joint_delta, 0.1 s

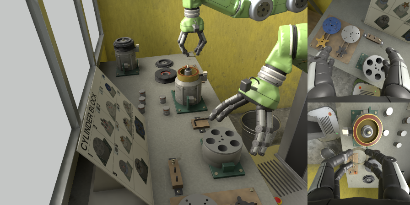R joints 2 -16 90 44 107 162 116, 492 -212 215, -1 0 -100, 98 -18 0, 28, tips 19 -21 147, 18 22 147, -18 22 147, -18 -23 147. L joints 10 -13 57 79 145 110 -123, 591 289 200, 54 9 -84, 21 -98 3, 126, tips 18 74 147, 18 -74 147, -18 -74 147, -18 74 147. Torso joints 767. Base. Camera 899 690 637, -19 -80 -57, -96 29 -8

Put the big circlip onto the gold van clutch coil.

R448592440469504495564485t500507498i500488496m500489496r500512496 L500502495503501500500500 B500500500
